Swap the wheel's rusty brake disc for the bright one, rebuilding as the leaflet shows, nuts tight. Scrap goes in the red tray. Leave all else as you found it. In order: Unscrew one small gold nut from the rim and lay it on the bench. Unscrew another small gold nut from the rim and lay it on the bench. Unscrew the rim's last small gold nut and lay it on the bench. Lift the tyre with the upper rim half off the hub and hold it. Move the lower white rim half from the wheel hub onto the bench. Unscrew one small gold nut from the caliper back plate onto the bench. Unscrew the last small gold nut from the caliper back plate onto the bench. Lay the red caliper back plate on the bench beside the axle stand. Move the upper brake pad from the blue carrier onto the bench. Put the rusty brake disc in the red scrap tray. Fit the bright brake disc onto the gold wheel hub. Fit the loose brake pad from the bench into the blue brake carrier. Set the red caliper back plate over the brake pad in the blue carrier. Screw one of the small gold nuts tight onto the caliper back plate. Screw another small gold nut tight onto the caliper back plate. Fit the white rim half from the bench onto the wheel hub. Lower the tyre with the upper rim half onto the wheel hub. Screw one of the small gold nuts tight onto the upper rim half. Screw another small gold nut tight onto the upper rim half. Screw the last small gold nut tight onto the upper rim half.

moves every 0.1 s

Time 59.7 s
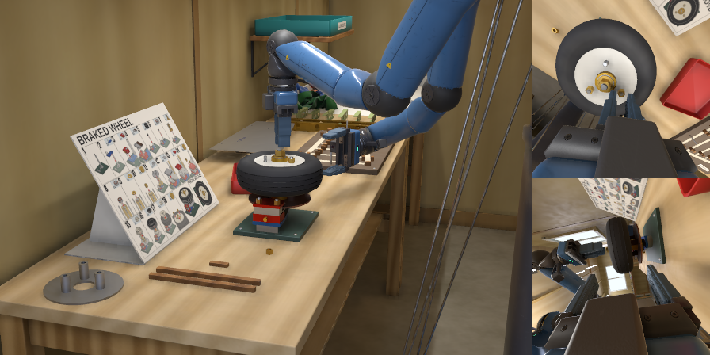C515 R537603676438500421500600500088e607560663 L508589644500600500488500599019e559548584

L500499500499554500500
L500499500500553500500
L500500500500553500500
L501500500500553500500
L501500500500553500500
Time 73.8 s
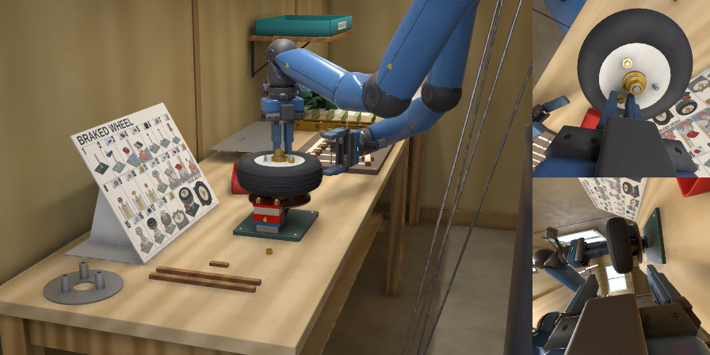C515 R537603676438500421500600500088e607560663 L508593644500600500404500472018e559548584

L501490500
L500483500500504500500
L500486500500522500500
L500495500500542500500
L500500500500551500500
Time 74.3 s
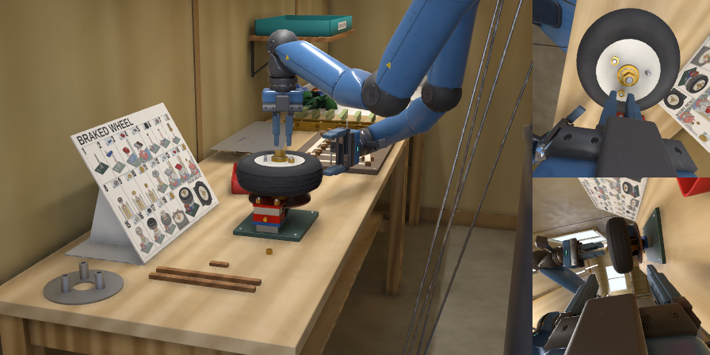C515 R537603676438500421500600500088e607560663 L508588644500600500401500514018e559548584

L500500500500553500500
L500500500500553500500
L500500500500553500500
L500500500500553500500
L500499500500553500500
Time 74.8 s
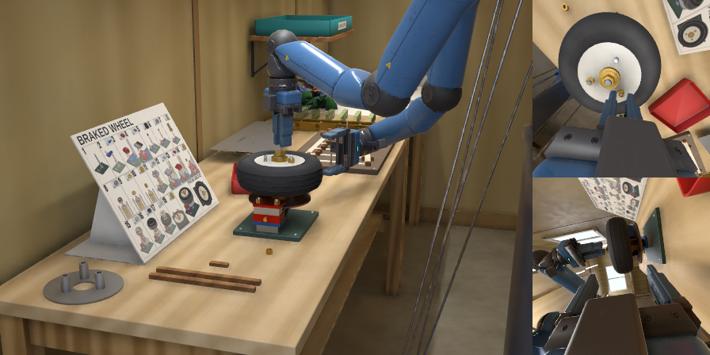C515 R537603676438500421500600500088e607560663 L508588644500600500459500591018e559548584

L500499500500553500500
L500500499500554500500
L500500499500553500500
L501500500500553500500
L501500500500553500500
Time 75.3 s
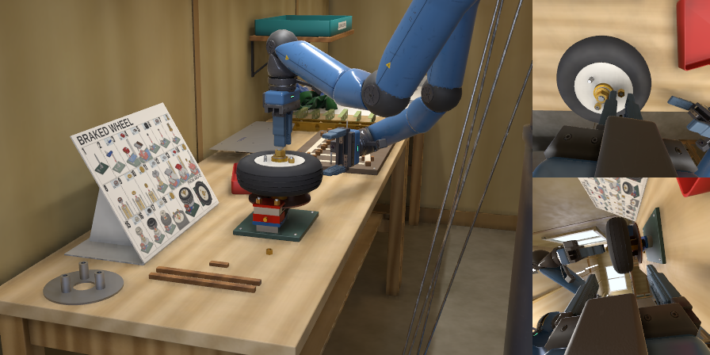C515 R537603676438500421500600500088e607560663 L508588644500600500555500583018e558548584

L500500500500553500500
L500500500500553500500
L500499500500553500500
L500500500500553501500
L500500500500553501500
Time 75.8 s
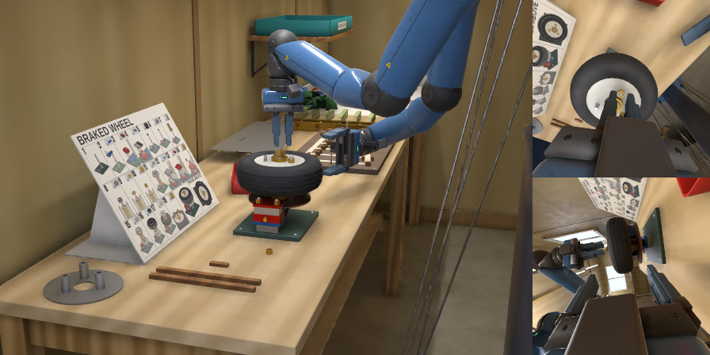C515 R537603676438500421500600500088e607560663 L508588644500600500600500498018e559548584

L501500500500553500500
L500499500500553500500
L500499500500553500500
L500500500500553500500
L500500500500554500500
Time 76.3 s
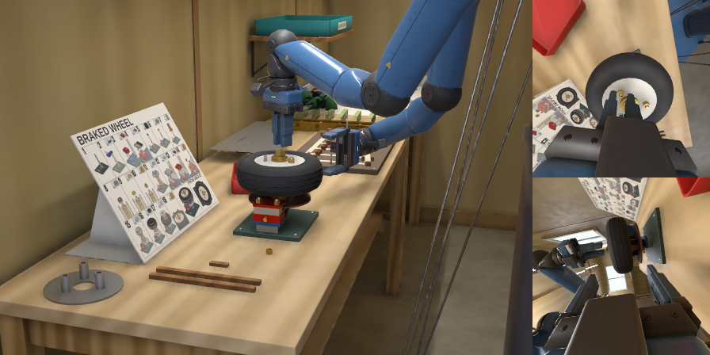C515 R537603676438500421500600500088e607560663 L508588644500600500552500414018e558548584

L500500500500554500500
L500500499500553500500
L500501499500549500500
L500508500500531500500
L501515500
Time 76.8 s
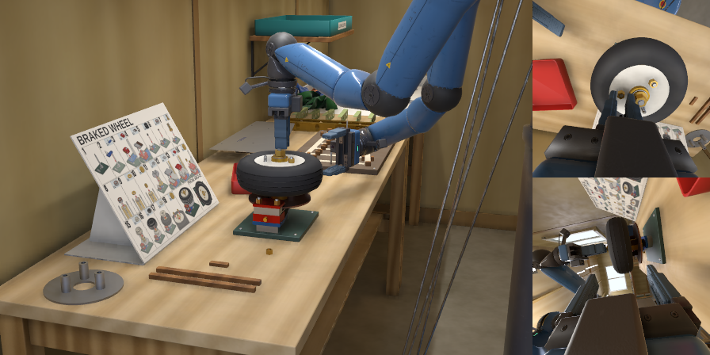C515 R537603676438500421500600500088e607560663 L508591644500600500476500403018e558548584

L501512500
L500505500
L500501500
hold
L500500500500500501482
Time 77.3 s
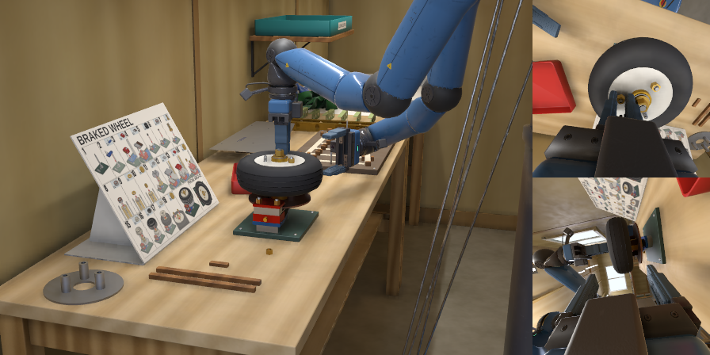C515 R537603676438500421500600500088e607560663 L508593644500600500477500403018e559548584

hold
L500500500500500500500
hold
hold
hold
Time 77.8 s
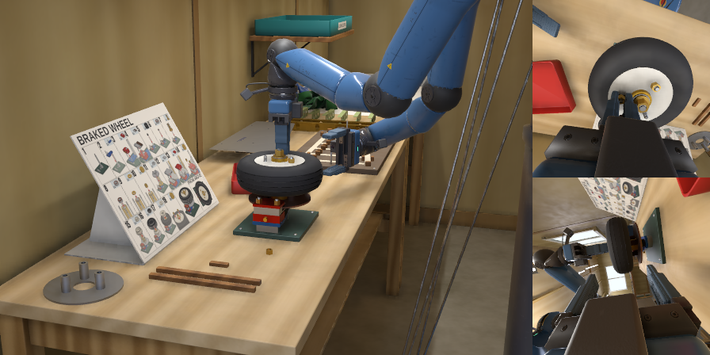C515 R537603676438500421500600500088e607560663 L508593644500600500477500403012e559548584

L500499500500496500500
L500499500500478500500
L500499500500458500500
L500499500500448500500
L500499500500446500500
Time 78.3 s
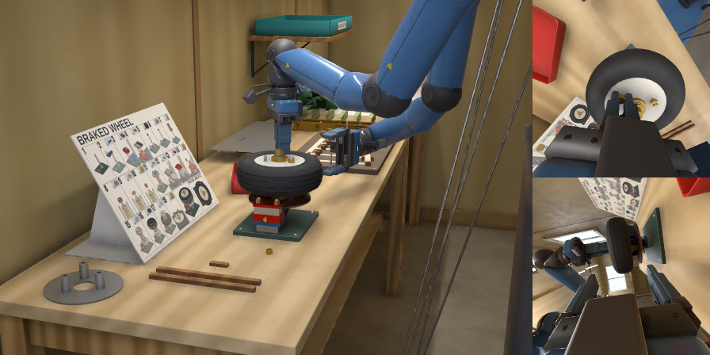C515 R537603676438500421500600500088e607560663 L508593644500600500539500408012e559548584

L500499499500446500500
L500499499500447500500
L500499499500447500500
L500500499500446500500
L500500499500446500500
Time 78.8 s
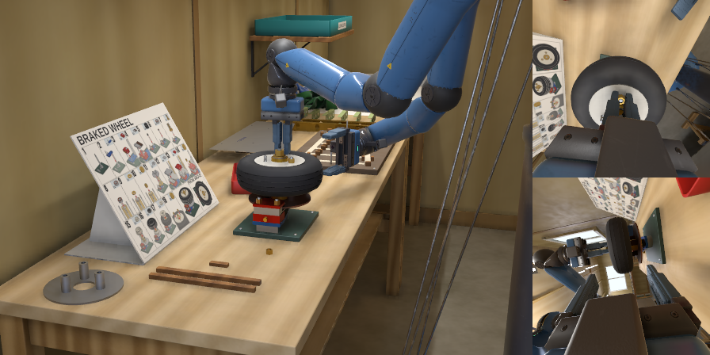C515 R537603676438500421500600500088e607560663 L508593644500600500599500485012e559548584

L500500499500446500500
L500500499500446500500
L501500499500447500500
L501500499500447500500
L501500499500446500500
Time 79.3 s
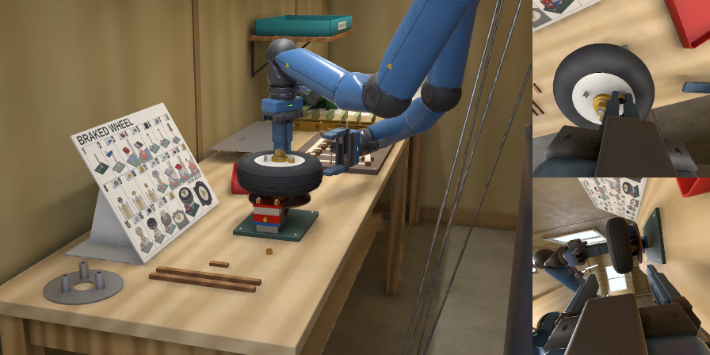C515 R537603676438500421500600500088e607560663 L508593644500600500565500576012e559548583

L501500499500446500500
L501500499500446500500
L501500499500446500500
L501500500500447500500
L501500500500447500500
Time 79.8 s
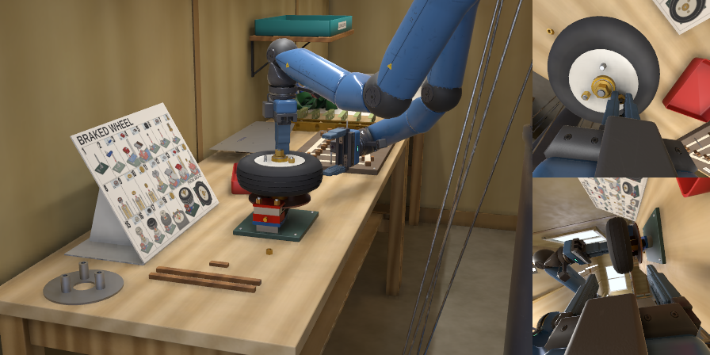C515 R537603676438500421500600500088e607560663 L508593644500600500470500595012e559548583

L501500500500446500500
L501500500500446500500
L501500500500447500500
L501500500500447500500
L500500500500450500500
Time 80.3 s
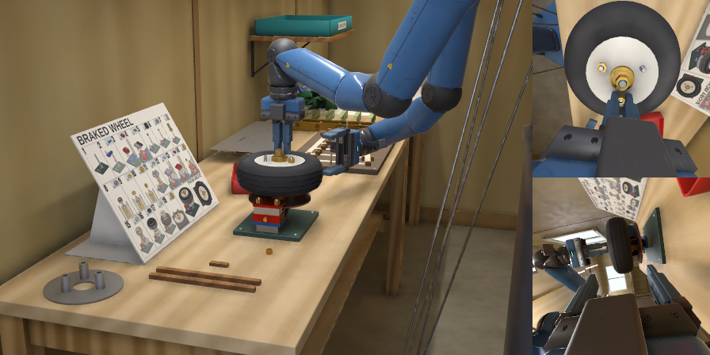C515 R537603675438500421500600500088e607560663 L508593644500600500403500525012e559548584

L500497500500468500500
L500495500
L500495500
hold
hold
hold
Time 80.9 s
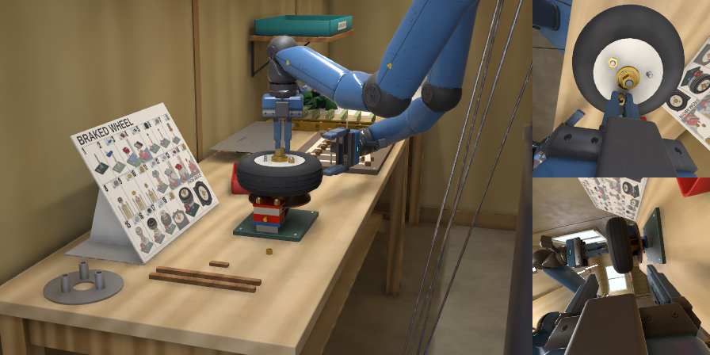C515 R537603676438500421500600500088e607560663 L508592644500600500400500507012e559548584

L501491499500503500500
L503483496501507500500
L507483488502515501500
L513489478502524502500
L519495467502531504500
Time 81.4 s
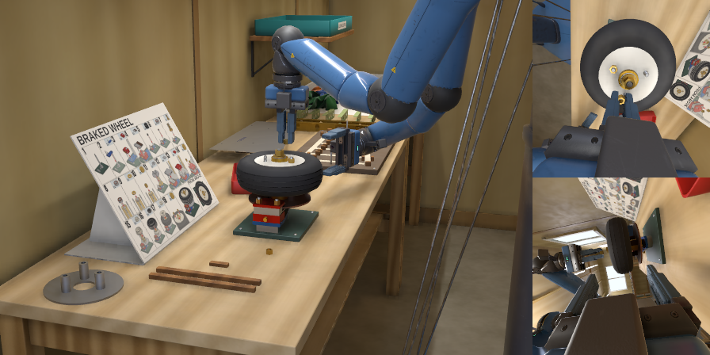C515 R537603676438500421500600500088e607560663 L511585639498600503405497530012e562551579

L522500460503535506500
L524506457501539505500
L525511456498542503500
L524516458495544501500
L523521461494545499500
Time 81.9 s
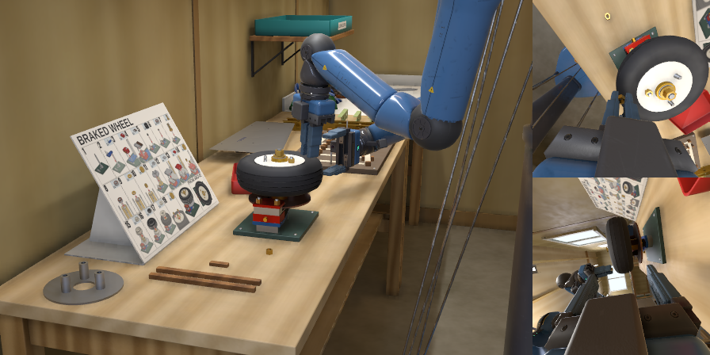C515 R537603675438500421500600500088e607560663 L524589615494600506451492587012e579560559

L521528465494544497500
L519533469494542497500
L516539474496539498500
L513544478499536499500
L509546483500533500500
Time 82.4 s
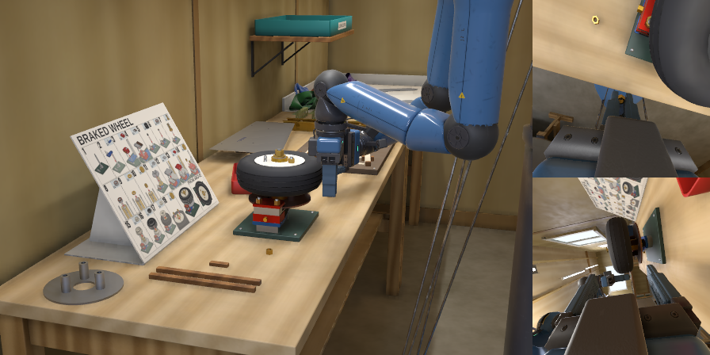C515 R537603676438500421500600500088e607560663 L533609599500600500525500597012e592561546

L506545489500529501500
L504539494500523500500
L502533497500519500500
L501526499500514500500
L500519499500510500500
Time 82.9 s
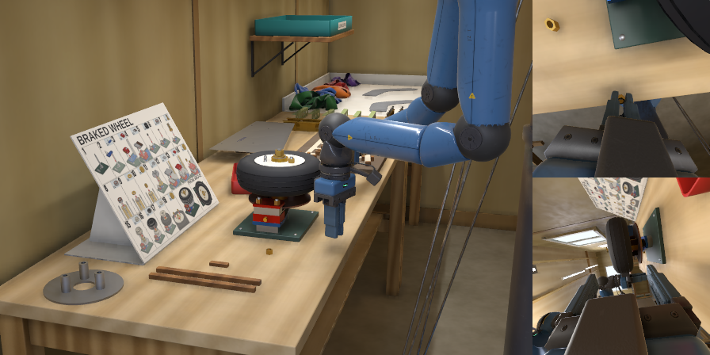C515 R537603676438500421500600500088e607560663 L535629596500600500562500578012e594560543

L500514500
L500510500
L500505500
L500501500
hold
hold
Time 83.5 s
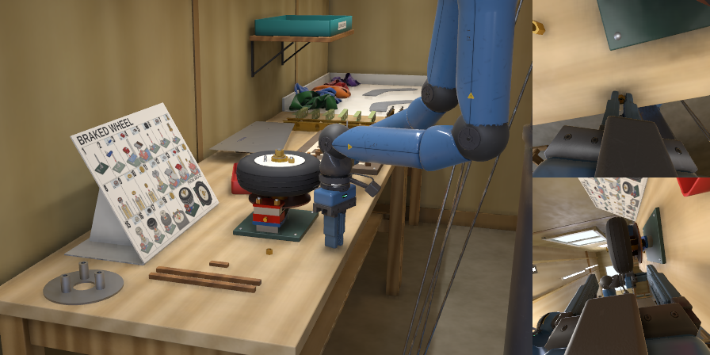C515 R537603675438500421500600500088e607560663 L535634596500600500566500575012e594560544

L500500500500501500511
hold
hold
hold
hold
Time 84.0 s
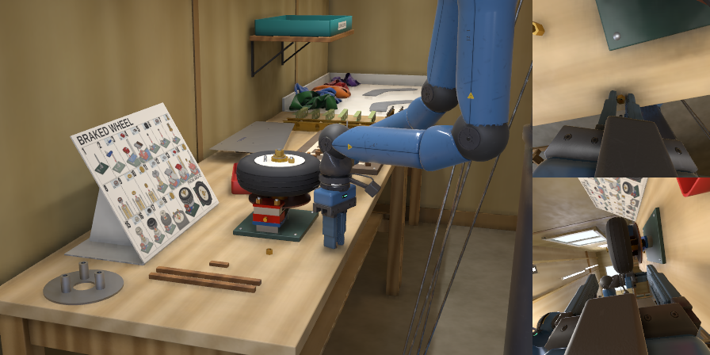C515 R537603676438500421500600500088e607560663 L535634596500600500566500575023e594560544

hold
hold
hold
L500490500500504500500
L500479500500509500500
L500471501500518500500
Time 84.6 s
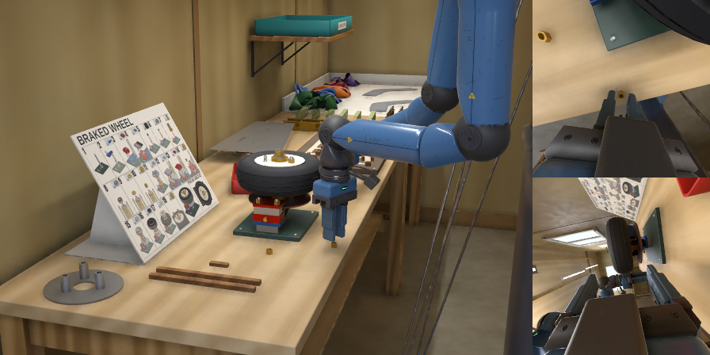C515 R537603676438500421500600500088e607560663 L535628596500600500573500568023e595560543

L499465502500527500500
L496458505500536500500
L494455508500542500500
L492456512500545500500
L489458515500547500495
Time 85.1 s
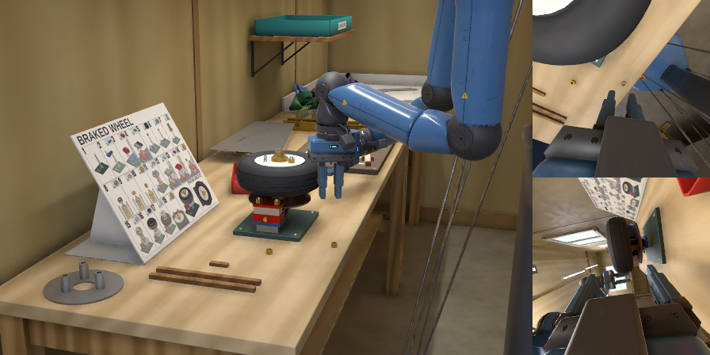C515 R537603675438500421500600500088e607560663 L532605600500600500600500500023e592561546

L487464518500547501500
L486470521501547502500
L484475522502547504500
L483479523502547505500
L482483525501547505500
